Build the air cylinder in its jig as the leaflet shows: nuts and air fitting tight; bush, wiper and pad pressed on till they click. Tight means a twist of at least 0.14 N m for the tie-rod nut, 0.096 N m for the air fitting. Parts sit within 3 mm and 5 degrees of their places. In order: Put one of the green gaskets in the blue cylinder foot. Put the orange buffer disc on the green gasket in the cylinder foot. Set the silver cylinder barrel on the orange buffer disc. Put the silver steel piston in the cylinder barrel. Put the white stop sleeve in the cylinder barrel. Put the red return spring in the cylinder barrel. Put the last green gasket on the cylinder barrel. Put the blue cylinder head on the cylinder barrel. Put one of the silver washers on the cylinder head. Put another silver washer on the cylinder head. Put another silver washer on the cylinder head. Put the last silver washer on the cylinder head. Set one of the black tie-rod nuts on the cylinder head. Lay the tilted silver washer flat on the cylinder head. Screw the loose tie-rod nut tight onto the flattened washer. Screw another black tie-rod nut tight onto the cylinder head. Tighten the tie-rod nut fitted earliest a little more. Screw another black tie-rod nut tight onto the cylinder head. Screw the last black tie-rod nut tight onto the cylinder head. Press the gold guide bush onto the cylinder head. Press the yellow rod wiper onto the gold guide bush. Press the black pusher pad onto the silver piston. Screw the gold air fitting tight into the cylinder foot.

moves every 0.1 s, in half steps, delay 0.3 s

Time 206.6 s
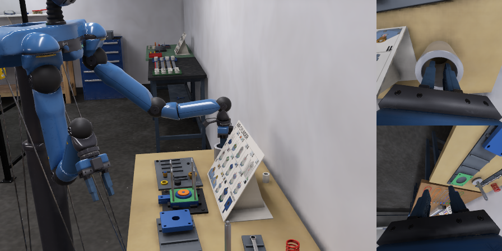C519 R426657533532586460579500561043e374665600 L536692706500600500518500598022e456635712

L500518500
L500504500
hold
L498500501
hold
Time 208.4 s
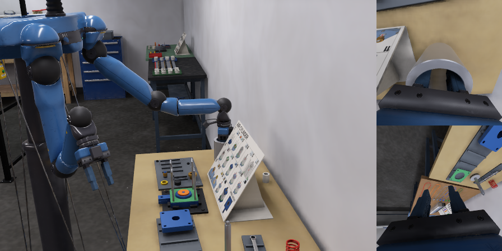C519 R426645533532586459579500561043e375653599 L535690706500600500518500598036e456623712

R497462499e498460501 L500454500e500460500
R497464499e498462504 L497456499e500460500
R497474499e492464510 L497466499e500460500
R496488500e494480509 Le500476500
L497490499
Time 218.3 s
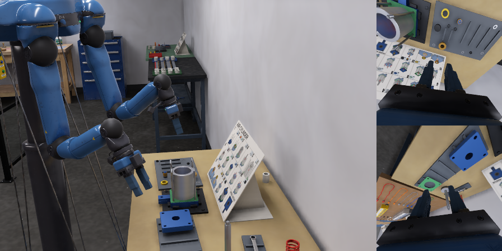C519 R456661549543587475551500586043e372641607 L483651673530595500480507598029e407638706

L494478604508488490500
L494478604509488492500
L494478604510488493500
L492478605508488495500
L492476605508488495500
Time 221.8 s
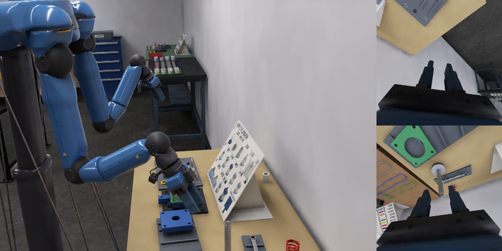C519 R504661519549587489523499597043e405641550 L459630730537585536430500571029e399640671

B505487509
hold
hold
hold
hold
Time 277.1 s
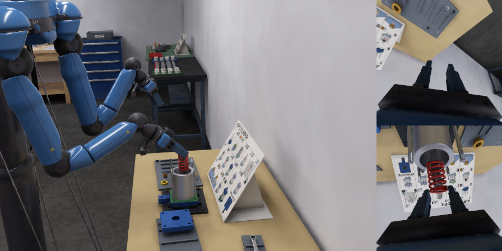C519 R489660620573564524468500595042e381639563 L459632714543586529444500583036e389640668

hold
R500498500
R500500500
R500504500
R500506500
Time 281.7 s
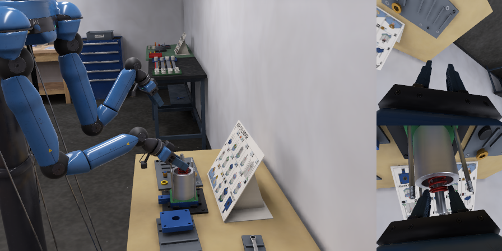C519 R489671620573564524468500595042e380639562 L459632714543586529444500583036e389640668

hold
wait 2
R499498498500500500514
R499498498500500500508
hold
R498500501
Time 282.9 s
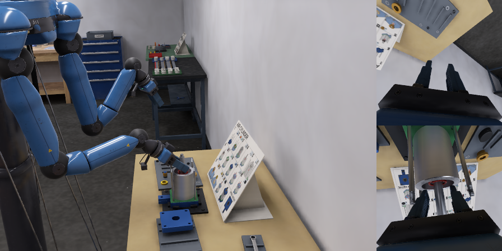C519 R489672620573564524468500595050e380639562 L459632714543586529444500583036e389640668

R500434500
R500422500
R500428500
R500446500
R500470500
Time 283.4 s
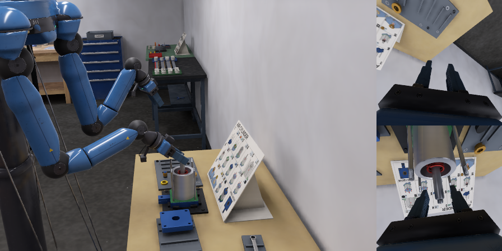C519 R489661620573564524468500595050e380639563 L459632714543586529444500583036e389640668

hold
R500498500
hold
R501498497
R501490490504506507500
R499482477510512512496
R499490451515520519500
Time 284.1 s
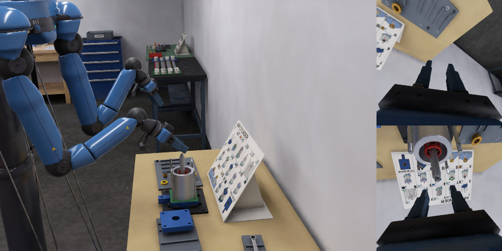C519 R489651620573564524468500595050e383638565 L459632714543586529444500583036e389640668

R499506425519526526493
R499522407522532531500
R498532401522534531500
R498538401521536532500
R499540403518538531496
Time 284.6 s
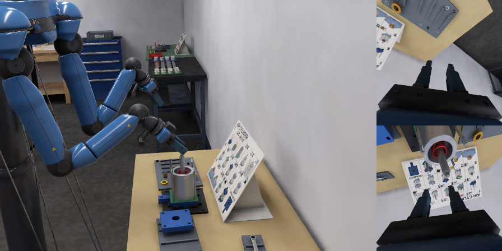C519 R489650607565573522486483598043e385638562 L459632714543586528444500583036e389640668

R500540405515540531500
R498542406515542531500
R498544406514542529500
R497544404511542528496
R497544404509544528500
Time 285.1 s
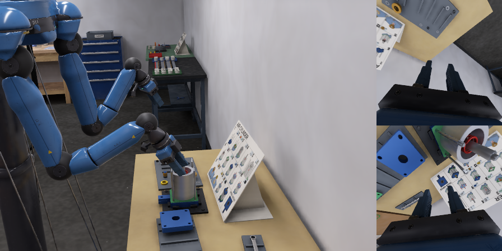C519 R489661580547587516529468590039e388638556 L459632714543586529444500583036e389640668

R497544404507544526500
R498542406505542526500
R496544405505542526497
R498542406502542522500
R498542406500540522500
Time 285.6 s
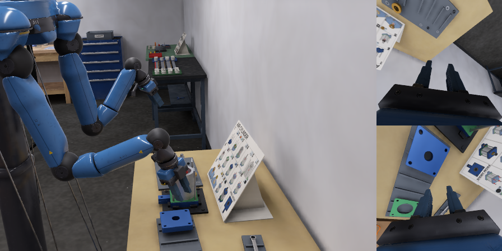C519 R488674554528595510570472566035e395636550 L459632714543586529444500583036e389640668

R497540404499538520500
R497540404498536518500
R498538406496532517500
R500534412494528513500
R501526428495520510500
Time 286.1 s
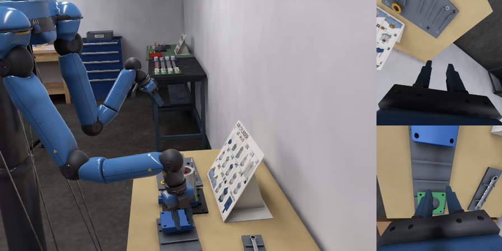C519 R488686527510599504594489533032e405631542 L459632714543586529444500583036e389640668

R500518448497514507500
R499508472
hold
R500498500
hold
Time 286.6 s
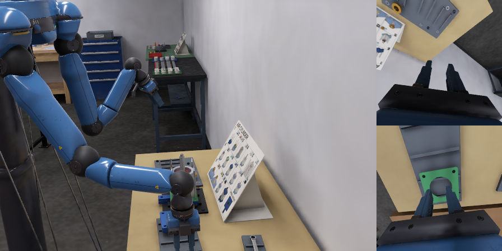C519 R488694508500600500599500514032e413624534 L459632714543586529444500583036e389640668

R500502500
R502520499
R504540495
R506554494
R506558494
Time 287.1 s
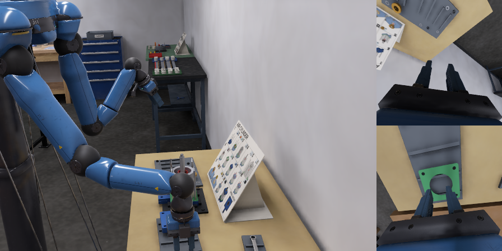C519 R488694508500600500599500514032e413625534 L459632714543586529444500583036e389640668

R504546495
R501528497
R500514500
R500504500499500498518
R500498500
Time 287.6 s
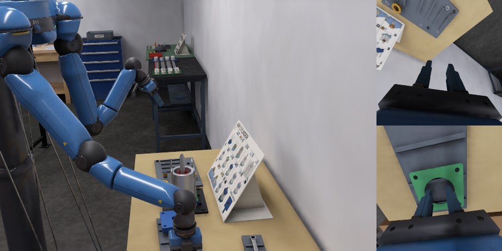C519 R489707506500600500599500514032e419620532 L459632714543586529444500583036e389640668

R498498501500500500500
hold
R500500500
hold
hold
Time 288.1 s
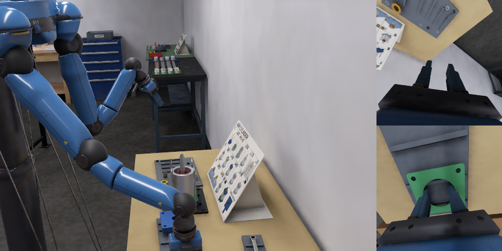C519 R489709506500600500599500514046e420619532 L459632714543586529444500583036e389640668

hold
R499482503
R500464507
R499456520
R500454536
R498448559
R498440578500502500500
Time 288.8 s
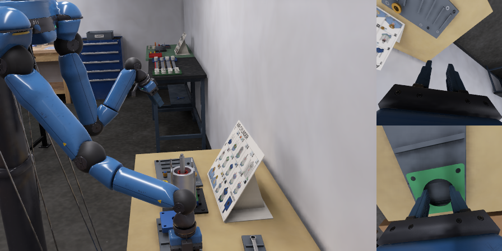C519 R489705507500600500599500514047e417621533 L459632714543586529444500583036e389640668

R497440588
R498442592501502502500
R499446594
R498448597
R498450597500502500500
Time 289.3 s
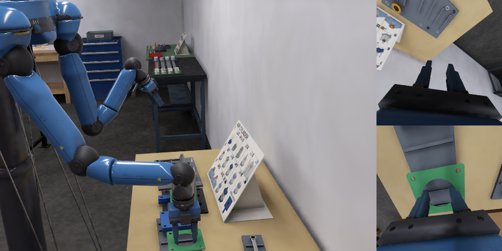C519 R489690524501600499599499513047e410628542 L459632714543586529444500583036e389640668

R498452597
R498452599501502502500
R498452599
R499456598
R499458598502502499500
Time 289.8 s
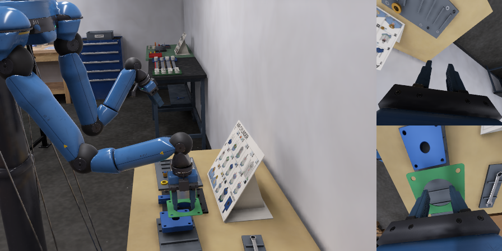C519 R488676550501600499599499511047e409629552 L459632714543586529444500583036e389640668

R500458600
R499460601501502497500
R499460601502502496500
R497464602504500495500
R500468603502500496500
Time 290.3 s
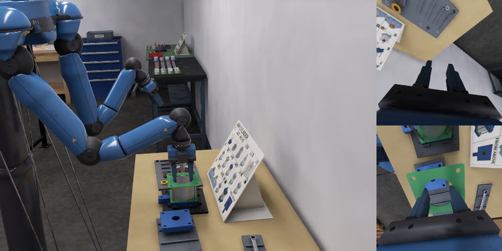C519 R488664577501600500600499510047e412627562 L459632714543586529444500583036e389640668

R499472601
R497480595500502504500
R497492583500502507500
R498506559
R499514532499500503500
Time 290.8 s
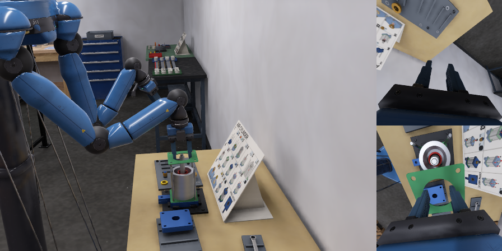C519 R487654608504600501600496509047e417620578 L459632714543586529444500583036e389640668

R498512511
hold
R499500498
hold
hold
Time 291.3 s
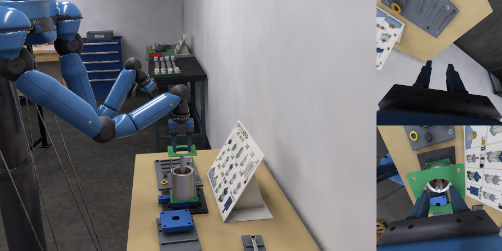C519 R487655620500600500600500508047e419616582 L459632714543586529444500583036e389640668

R500522500
R499546498
R499554498
R500548500
R500528500
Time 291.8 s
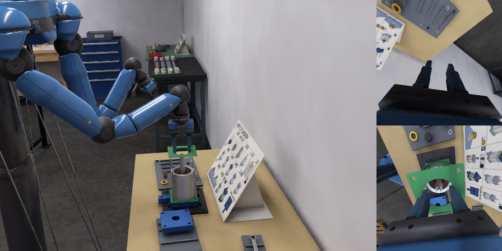C519 R487657620500600500600500508047e418617582 L459632714543586529444500583036e389640668

hold
hold
R497500499
hold
R500500500500498500500
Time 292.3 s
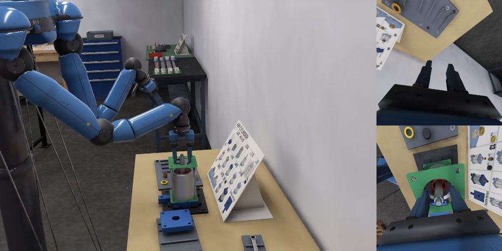C519 R487667619500600500600500508047e417618581 L459632714543586529444500583036e389640668

R500498500
R498500501
R497506499
R499510498
R500510500
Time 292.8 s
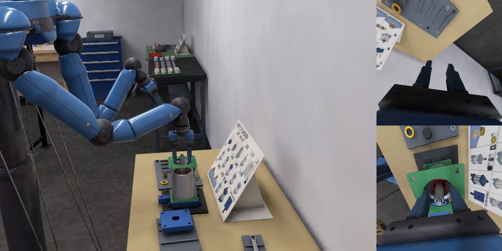C519 R486667619500600500600500509047e417618581 L459632714543586529444500583036e389640668

R500510500
R500510500
R500510500
R500508500
R500508500
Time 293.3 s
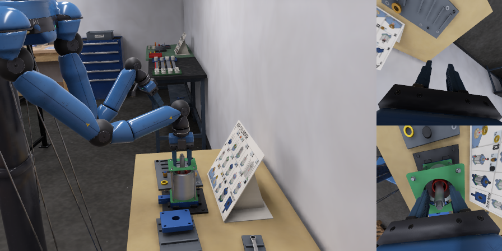C519 R486670619500600500600500509047e417619581 L459632714543586529444500583036e389640668

R500510500
R500510500
R500510500
hold
R500502500
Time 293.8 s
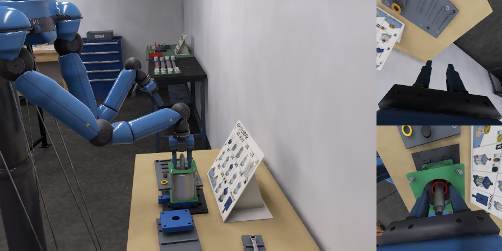C519 R486673619500600500600500509047e416619581 L459632714543586529444500583036e389640668

hold
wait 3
R497504499
R497506499
R500504500
hold
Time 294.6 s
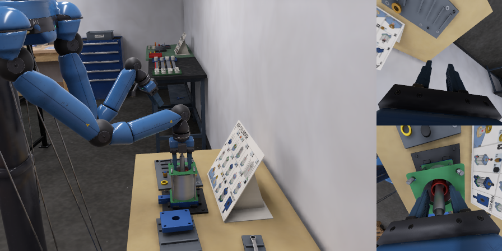C519 R486674619500600500600500509047e416619581 L459632714543586529444500583036e389640668

hold
hold
hold
R500500500500500500496
hold
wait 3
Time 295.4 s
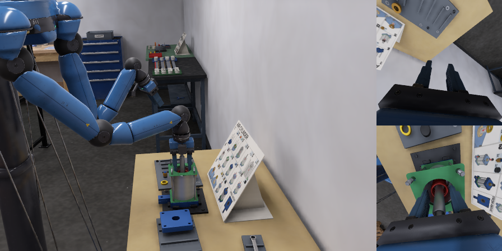C519 R486675619500600500600500509047e416619581 L459632714543586529444500583036e389640668

hold
R497490499
R497470499
R500448500
R500426500
R500420500
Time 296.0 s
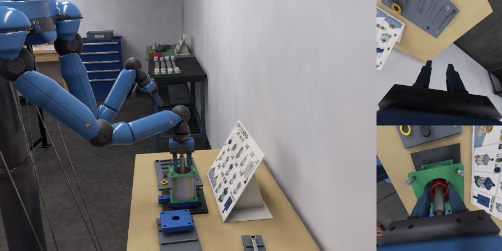C519 R486675619500600500600500509043e416619581 L459632714543586529444500583036e389640668

R500432500
R500454500
R500478500
hold
hold
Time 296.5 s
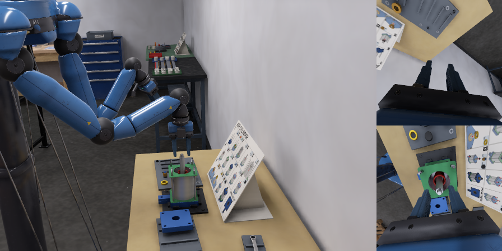C519 R486656619500600500600500509043e419617582 L459632714543586529444500583036e389640668

R499488491501488497503 L502508477
R499478479500476493486 L507518452500502500503
R497492452500460488500 L510522427501504502500
R497516426500446486477 L512522409499506503495
R494538411496436483500 L513520399498508501500
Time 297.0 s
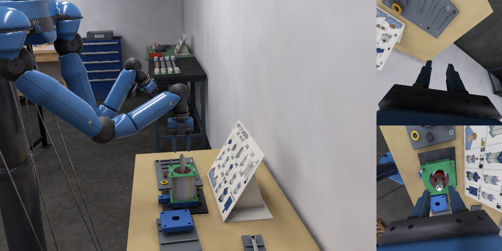C519 R486653619501600500599499512043e418617582 L460633712543586528444500583036e388640667

R494550406494430480483 L513518396498508501489
R495558408491428479500 L515518398499508503500
R497560411489430479495 L515516398498508504489
R497560411487432480500 L516512396497510502500
R496560412484434479493 L518510395497510502497
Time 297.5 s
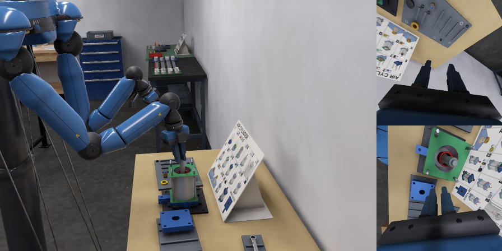C519 R485659599515599502579487560014e407628570 L463639688543587526449499586035e380641660

R496560412482436480500 L515510395497510502500
R494560411482440480500 L515510395498510501496
R494558411482446480500 L517512394499510503500
R494556413482454483500 L517514394498512504496
R496544431485468488500 L516516396497512502500
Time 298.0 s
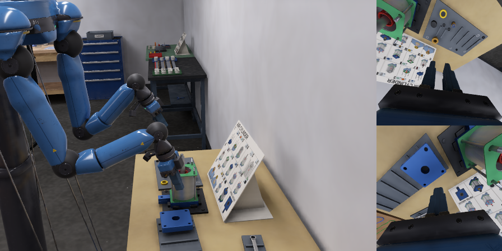C519 R485675575531595505523487596000e390637557 L468642660543588522456499590021e382641658

R497528452490480492500 L516518396497512502497
R498512475495490496500 L516524399497512502500
R497504492 L516528399497510502500
L515536402498510504500
L516544406497512502491
